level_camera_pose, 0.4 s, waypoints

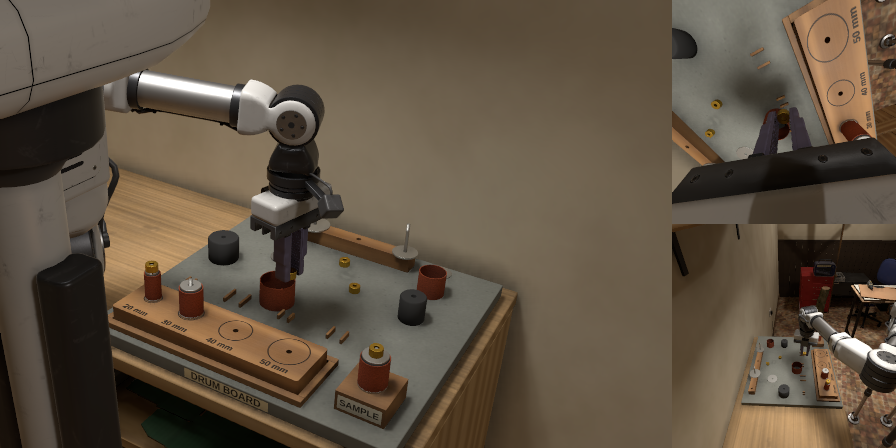R -28 541 903, 0 100 0, -64 0 -77, 17. Base. Camera 1455, 3 46 89, 100 -7 0
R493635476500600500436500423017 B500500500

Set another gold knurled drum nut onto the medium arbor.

R470631470499600500463500407010
